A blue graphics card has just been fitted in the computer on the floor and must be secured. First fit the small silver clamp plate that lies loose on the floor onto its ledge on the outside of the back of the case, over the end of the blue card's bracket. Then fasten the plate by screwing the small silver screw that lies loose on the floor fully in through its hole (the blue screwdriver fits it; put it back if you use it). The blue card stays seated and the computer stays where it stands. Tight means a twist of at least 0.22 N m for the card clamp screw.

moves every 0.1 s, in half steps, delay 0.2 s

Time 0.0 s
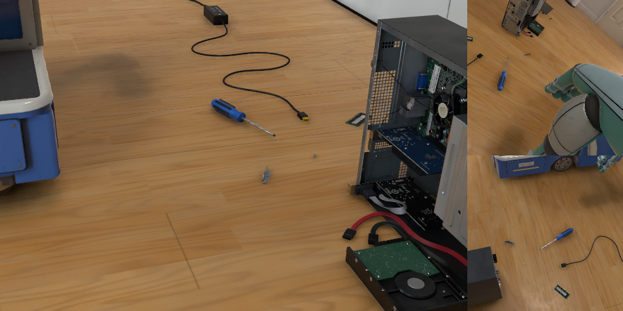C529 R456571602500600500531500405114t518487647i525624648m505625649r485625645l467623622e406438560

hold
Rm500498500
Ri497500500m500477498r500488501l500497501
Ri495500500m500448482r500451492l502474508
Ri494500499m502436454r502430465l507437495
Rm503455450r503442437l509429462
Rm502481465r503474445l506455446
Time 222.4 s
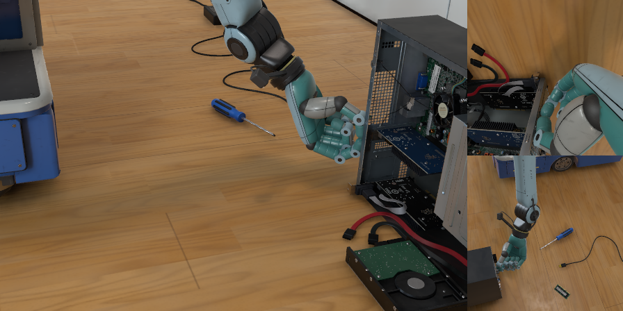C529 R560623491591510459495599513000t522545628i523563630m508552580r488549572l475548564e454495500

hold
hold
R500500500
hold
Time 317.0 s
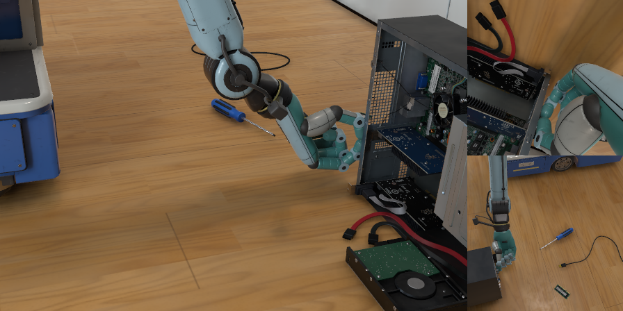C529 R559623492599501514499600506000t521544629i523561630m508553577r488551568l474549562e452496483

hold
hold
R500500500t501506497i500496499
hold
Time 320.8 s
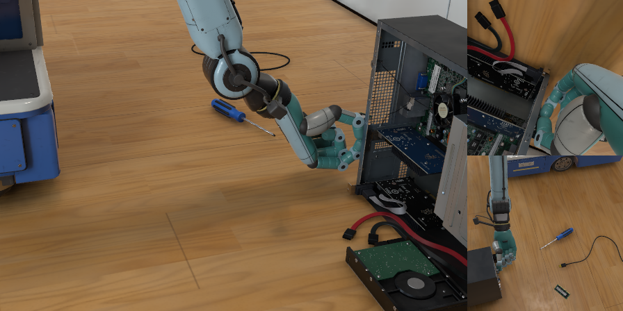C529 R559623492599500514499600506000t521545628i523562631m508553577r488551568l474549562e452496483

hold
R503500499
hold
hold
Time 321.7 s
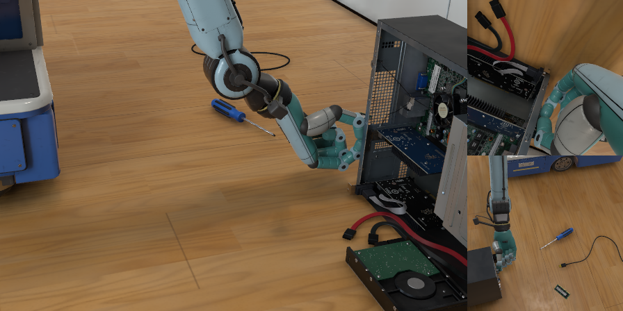C529 R559623492599501514499600506000t521545628i523562631m508553577r488551568l474549562e452496483

hold
hold
R503500499
hold
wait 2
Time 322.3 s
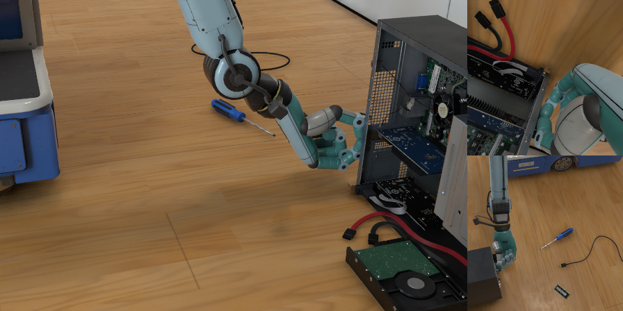C529 R559623492599501514499600506000t521545628i523561631m508553577r488551568l474549562e452496483

R501500498
hold
hold
hold
hold
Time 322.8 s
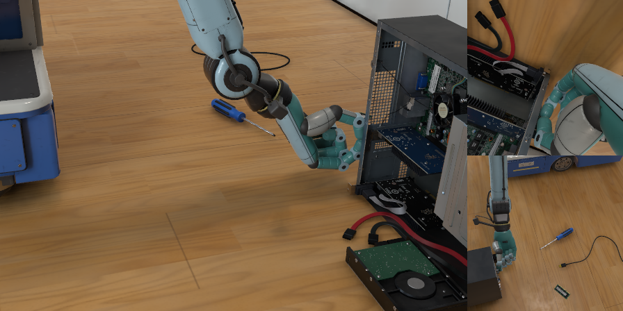C529 R559623492599501514499600506000t521545628i523561631m508553577r488551568l474549562e452496483

hold
hold
R502500501
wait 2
R502498501
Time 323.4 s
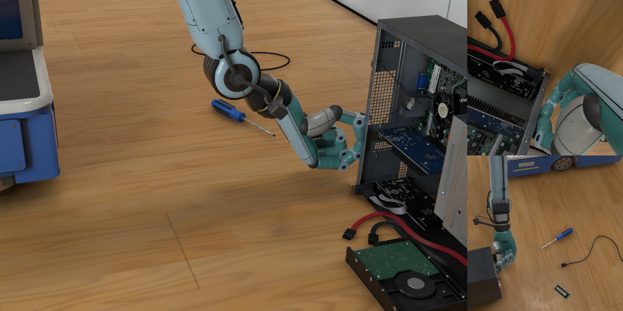C529 R559623492599501514499600506000t521545628i523561631m508553577r488551568l474549562e452496483

hold
hold
hold
hold
hold
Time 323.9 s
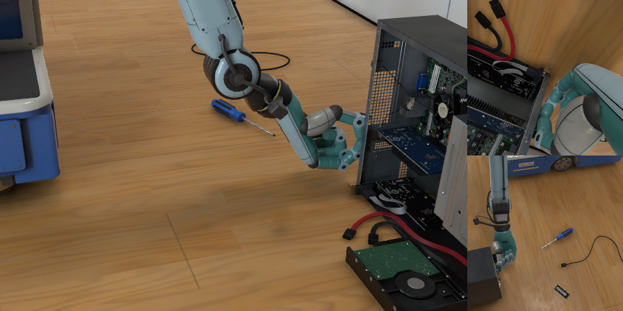C529 R559623492599501514499600506000t521545628i523562631m508553577r488551568l474549562e452496483

hold
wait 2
R498500499
R496500500
R494500499
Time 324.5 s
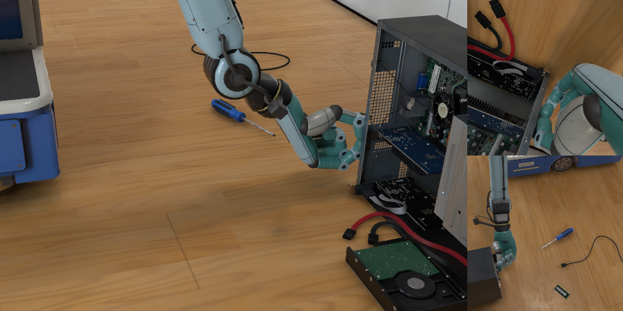C529 R559623492599501514499600506000t521545628i523562631m508553577r488551568l474549562e452496483

R493500500
R491500504
R491500506
R494500510
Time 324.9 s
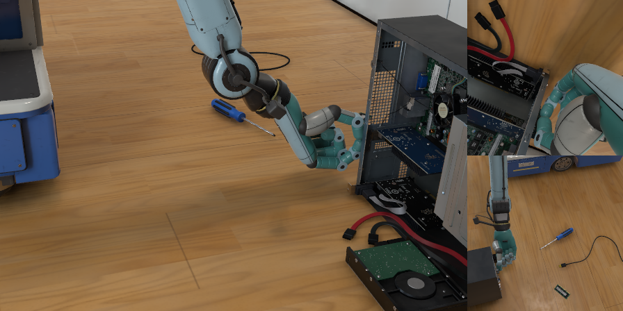C529 R558623492599501514499600506000t521545628i523562631m508553577r488551568l474549562e452495483

R494500510
hold
R497500505
hold
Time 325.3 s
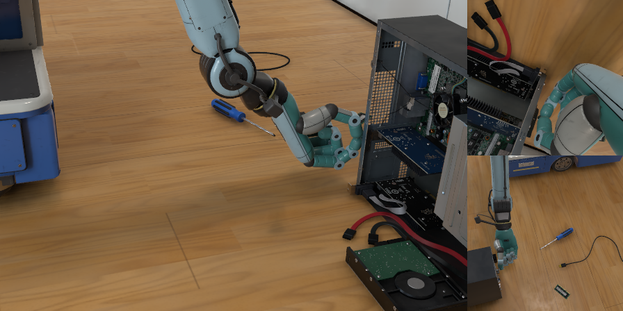C529 R557623494599501514499600506000t521545628i523562631m508553577r488551568l474549562e452495484

hold
hold
R501500498496494502500
R501500494495490504500
R504500490492486505500
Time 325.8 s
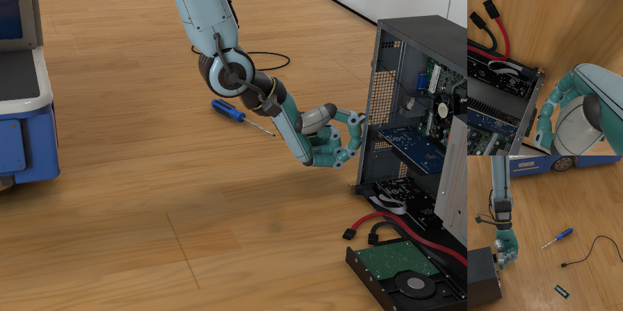C529 R557623494599501514499600506000t521545628i523562631m508553577r488551568l474549562e452495484

R505500489491484506500
R505500489491486506500
R504498490494488506500
hold
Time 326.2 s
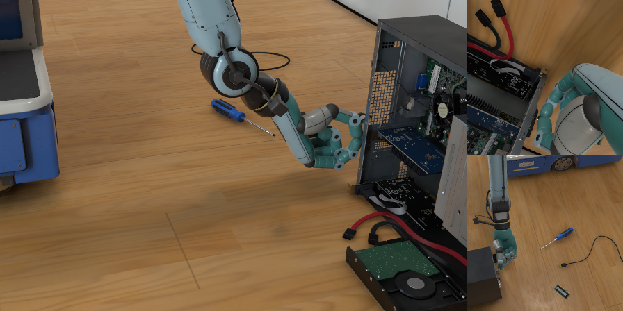C529 R557624493598504521496600502000t521545628i523562631m508553577r488551568l474549562e454493482

R502498497
hold
hold
R501500498
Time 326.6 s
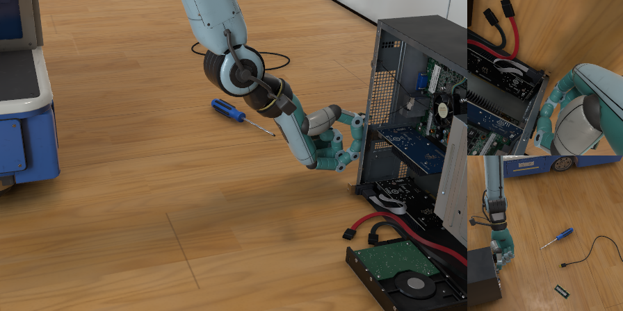C529 R558624492597506525494600500000t521545628i523562631m508553577r488551568l474549562e455492481

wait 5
R501498498
R501496498
hold
hold
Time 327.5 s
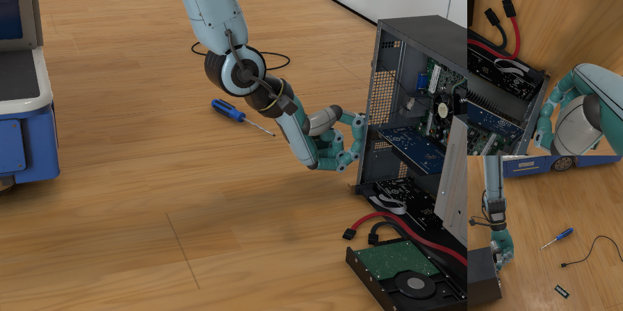C529 R558624492597506525494600500000t521545628i523562631m508553577r488551568l474549562e455492480

hold
hold
R502500501
hold
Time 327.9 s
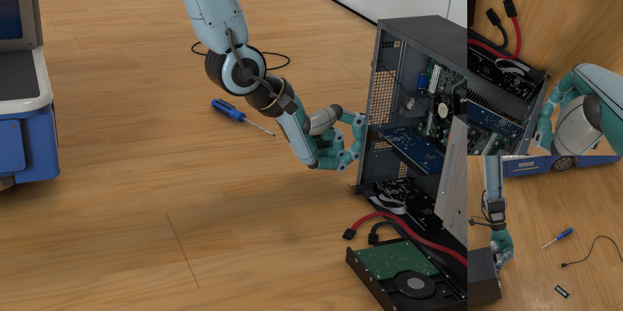C529 R558623492597506525494600500000t521545628i523562631m508553577r488551568l474549562e455492480

hold
hold
hold
hold
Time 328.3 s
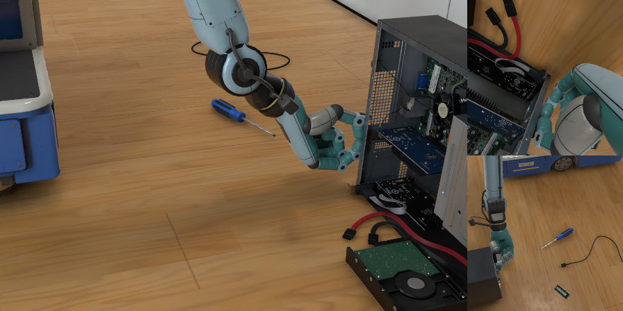C529 R558623492597506525494600500000t521545628i523562631m508553577r488551568l474549562e455492480

hold
hold
R503498499
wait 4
R503500499
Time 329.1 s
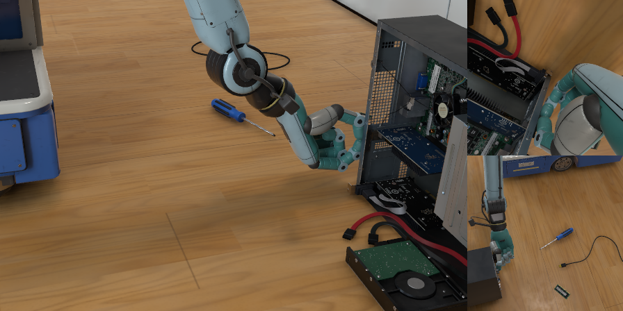C529 R558623492597506525494600500000t521545628i523562631m508553577r488551568l474549562e455492480

hold
hold
R500498500i501494496
hold
hold
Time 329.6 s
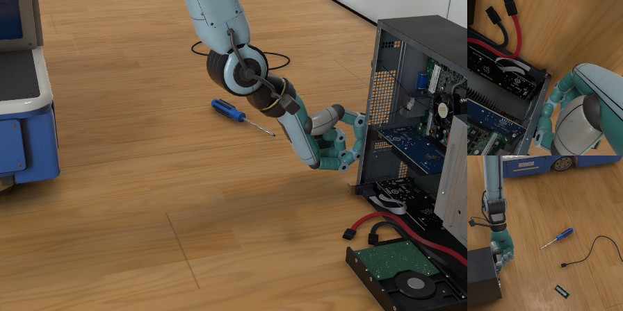C529 R559623492597506525494600500000t521545628i523562631m508553577r488551568l474549562e455492480

hold
hold
hold
R503500499
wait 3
R502498501
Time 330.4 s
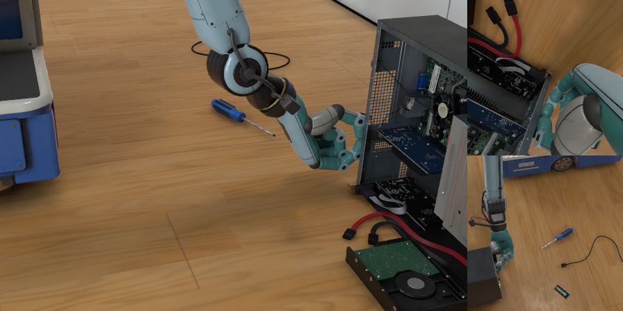C529 R559623492597506525494600500000t521545628i523562631m508553577r488551568l474549562e455492480

hold
hold
hold
hold
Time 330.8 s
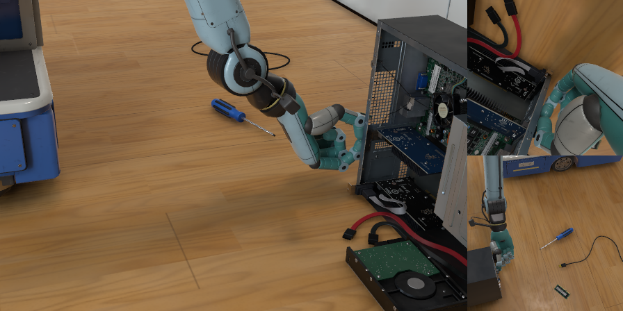C529 R559623492597506525494600500000t521545628i523562631m508553577r488551568l474549562e455492481

R501498503
hold
hold
Rt500504499
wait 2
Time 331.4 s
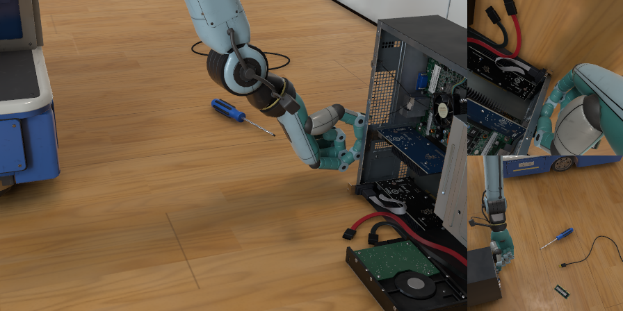C529 R559623492597506525494600500000t521545628i523562631m508553577r488551568l474549562e455492481

R502500501
R502502501
hold
hold
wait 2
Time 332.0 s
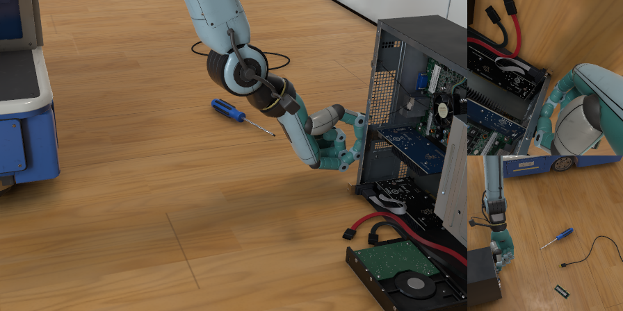C529 R559623492597506525494600500000t521545628i523561630m508553577r488551568l474549562e455493481

R500500500
hold
hold
hold
R499500502
R497500501
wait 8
R497500498
hold
hold
hold
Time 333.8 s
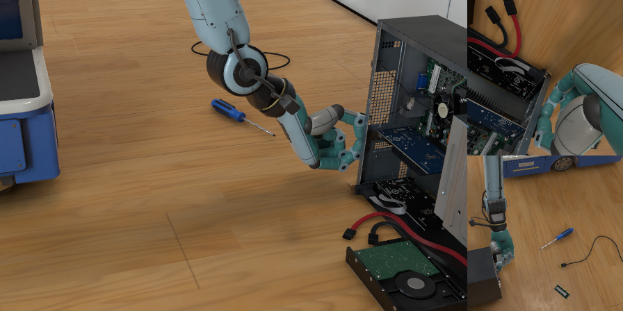C529 R559623492597506525494600500000t521545629i523561631m508553577r488551568l474549562e455492481

hold
R498500499i500496497m500500501
R502500501t500503498m500500502r500499501l501500501
R503500502i500497498m500500503r500499502l501499502
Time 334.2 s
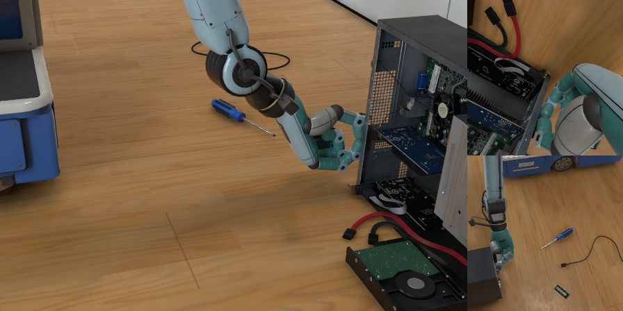C529 R558624492597506525494600500000t521545629i523561631m508553577r488551568l474549562e455492480

Rt500502499m500500504r500499503l501499503
Rm500500504r500499503l500499503
Rm500500503r500499503l500500503
Ri500498498m500500503r500499503l500500502
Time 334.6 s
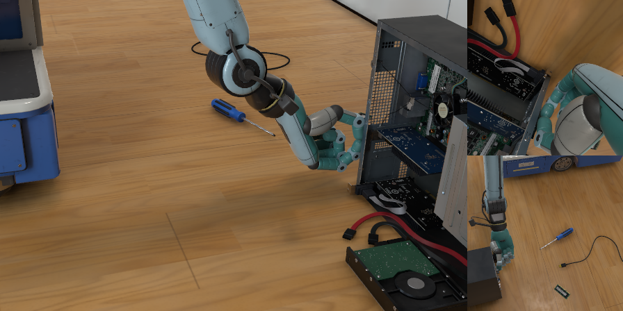C529 R558624492597506525494600500000t521545628i522561630m508552580r488549571l475548564e455493481

Rl501500502
Ri500498499m500500502r500500502
hold
Rt500501500
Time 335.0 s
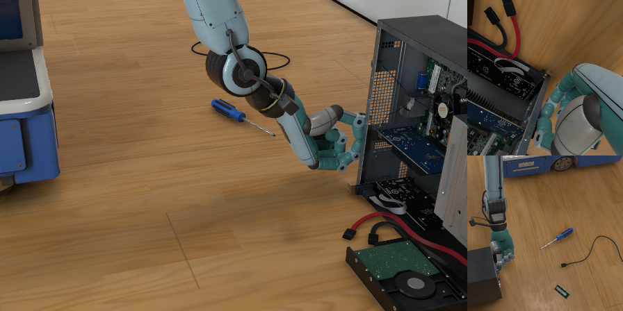C529 R558624492597506525494600500000t521545628i522562630m508552583r489548574l475547567e455493481

Ri500500499
Rt500499500i500503500m500500501l500500501
Rt500496500i499507500m500500502r500499502l500499502
Rt500492500i499509500m499500503r500500502
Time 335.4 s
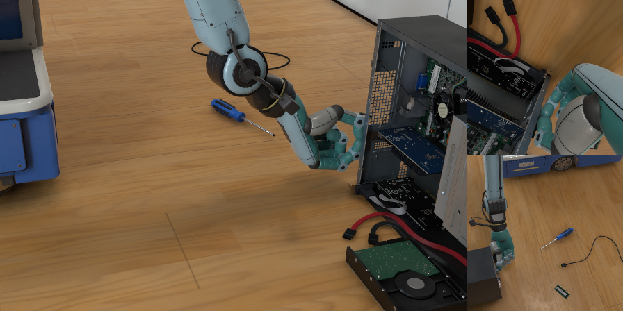C529 R559624493597506525494600500000t521546628i523562630m508552584r489548575l475547568e455493481

Rt500490500i499510500r500500502l500500502
Rt500494500i499507500m500500502l500500501
Rt500498500m500500501r500500501
Rt500501500m500500501
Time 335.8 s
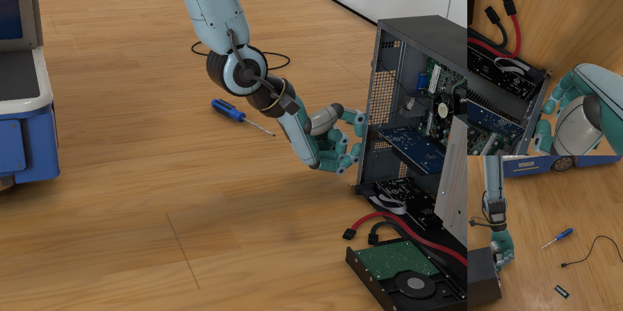C529 R559624493597506525494600500008t521537628i522572630m507552587r489548577l475547570e455493481

hold
hold
R499498502
R495498504
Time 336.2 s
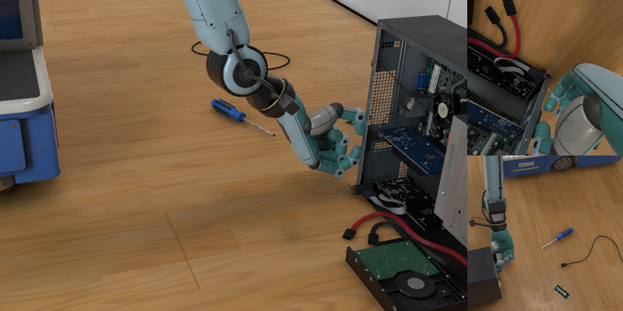C529 R559624492597506525494600500009t521537628i521575630m507552588r489548578l474547571e455493481

R490498508
R485500512
R478500517
R473500521
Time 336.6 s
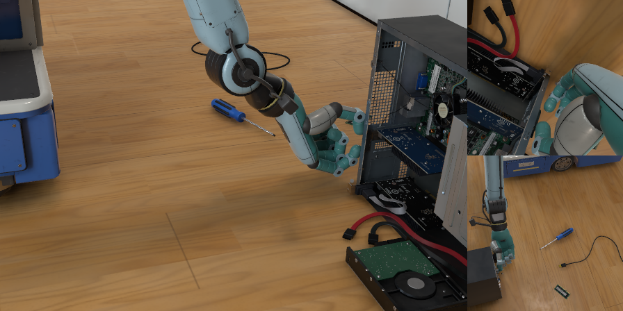C529 R558624493597506525494600500009t521537628i521575630m507552588r489548578l474547571e454492481

R477500519
hold
hold
hold
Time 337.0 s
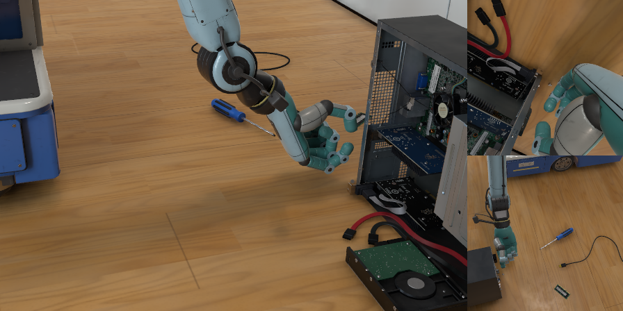C529 R554624496597506525493600500009t521537628i521575630m507552588r489548578l474547571e453491483

hold
hold
R500502504509510501500
R499504509521522501500
R499506513529532502500
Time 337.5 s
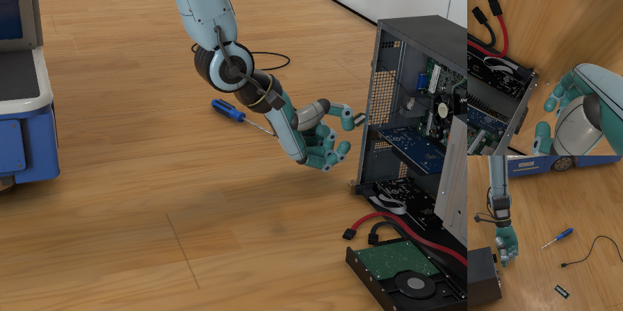C529 R554624496597506525494600500009t521537628i521575630m507552588r489548578l474547571e453491483

R497506512534536502500
R496508514536538503500
R496508514536538503500
R496508514537538501500
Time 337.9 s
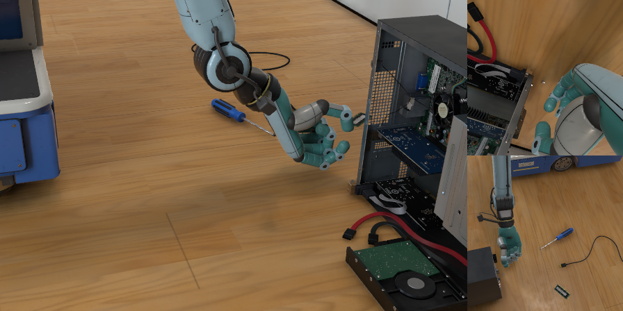C529 R554624497599505510494599515009t521537628i521575630m507552588r489548578l475547571e453492487

R496508514537538501500
R495508511537536501500
R494508510537536501500
R494510510537536501500
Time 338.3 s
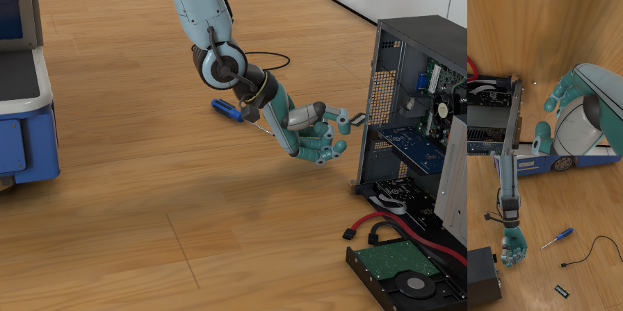C529 R553626498599506490498594535009t521537628i521575630m507552588r489548578l475547571e452494491

R494510510538536500500
R495510509538536500500
R495510509538536500500
R498510508538536500500
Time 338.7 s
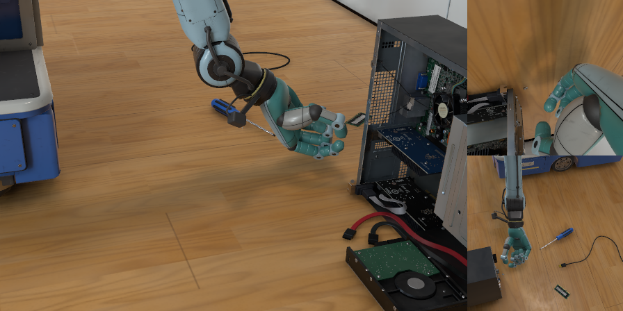C529 R552627499596510473506585553009t521537628i521575630m507552588r489548578l475547571e451495494

R498512508538536500500
R499512506538536500500
R497512505538536500500e505508515
R500512504539536498500e508506514
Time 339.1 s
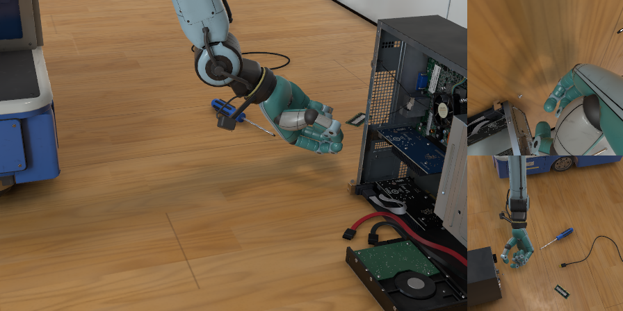C529 R551629499589517458517573567009t521537628i521575630m507552588r489548578l475547571e450497496

R501512503539536498500e504508512
R502512501537536497500
R502512501537536497500
R504512500538534495500
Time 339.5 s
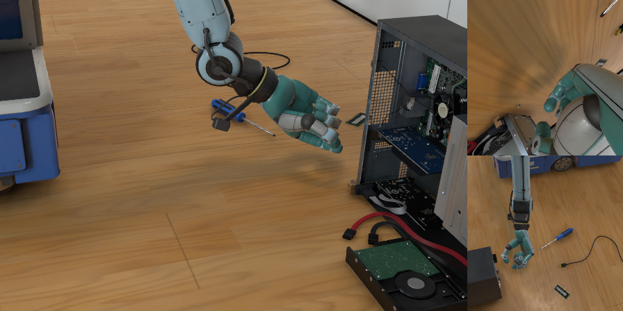C529 R551632499580527446532558575009t521537628i521575630m507552588r489548578l475547571e450498498

R504512500538534495500
R506512499538534495500
R507512497538534495500e510508506
R508510498538534495500
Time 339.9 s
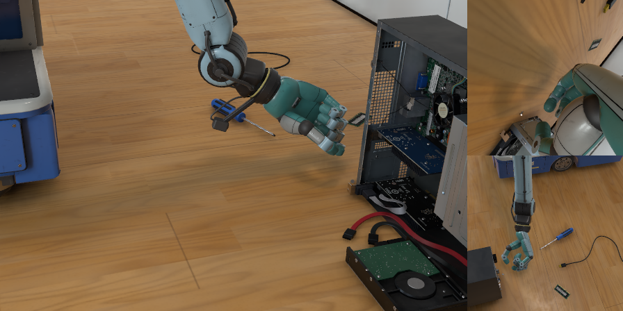C529 R551634499569537438547541578009t521537628i521575630m507552588r489548578l475547571e449501498

R508512495538534495500
R508512495538536495500
R510510495539536494500
R510510495539534494500
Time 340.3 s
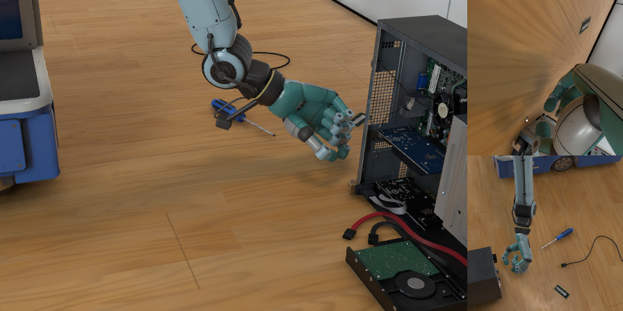C529 R551637498560547436560526575009t521537628i521575630m507552588r489548578l475547571e451502499

R512510496537534493500e501514498
R512510496537534493500e509510501
R512508496536534492500
R509506496528524493500
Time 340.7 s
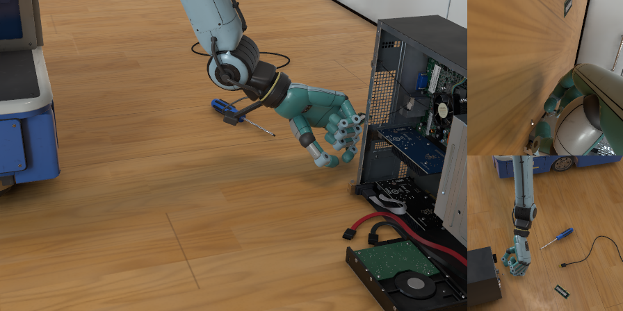C529 R553639498548561437576508565009t521537628i521575630m507552588r489548578l475547571e451505499

R504504498
hold
hold
hold
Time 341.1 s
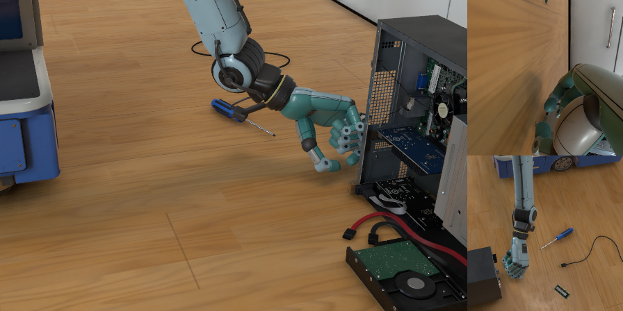C529 R554640497542568440583497555009t521537628i521575630m507552588r489548578l475547571e451506498

hold
R504504493502504501500
R508506486503508499500
R512510481504510500500
R511512479504512498500
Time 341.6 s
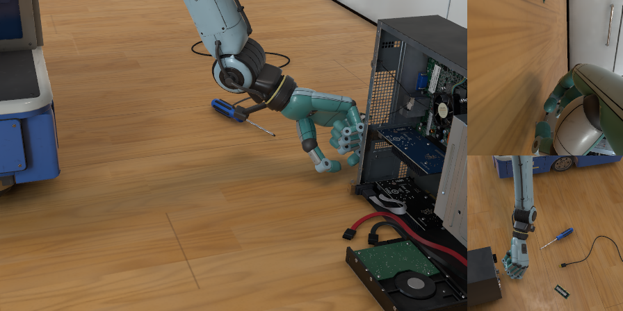C529 R554641496541569440584496554009t521537628i521575630m507552588r489548578l475547571e451507498

R511512479504510498500
R511512479504508498500
hold
R505506491
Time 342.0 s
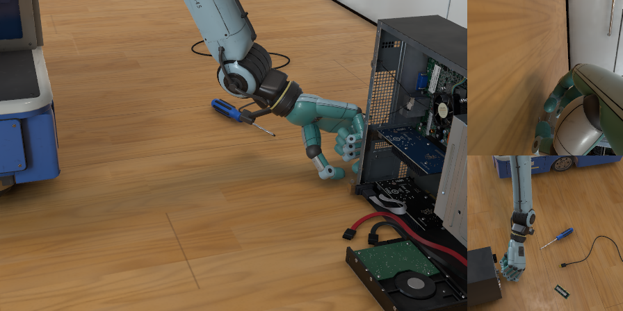C529 R556643493538570439587494549009t521537628i521575630m507552588r489548578l475547571e450511497

hold
hold
hold
Rl501500501
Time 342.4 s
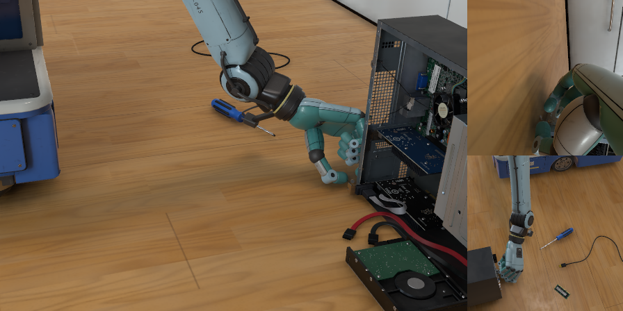C529 R556644492538570439588494548009t521537628i521575630m507552588r489548578l475547571e450512496

hold
hold
Re509494501
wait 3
R501500498
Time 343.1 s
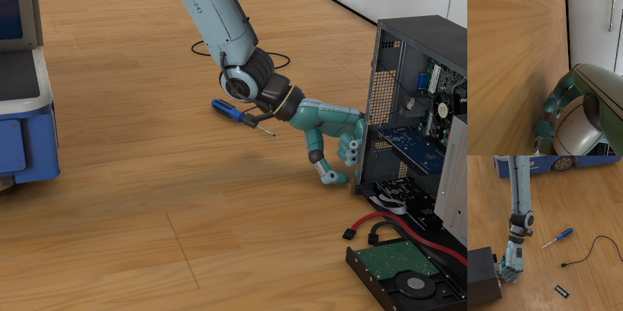C529 R557644492538570440587494548009t521537628i521575630m507552588r489548578l475547571e451512496

hold
Rl499500500
hold
R500500500498496499500
R499502502494494499500
R499502502494494499500l500500499
R499502502
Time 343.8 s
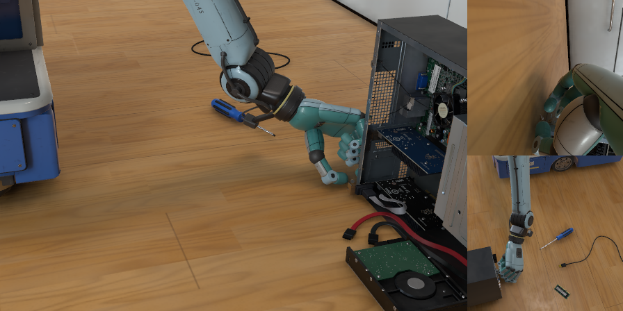C529 R557644492539569439587494549009t521537628i521575630m507552588r489548578l474546571e451512496

Rl501500500
hold
hold
hold
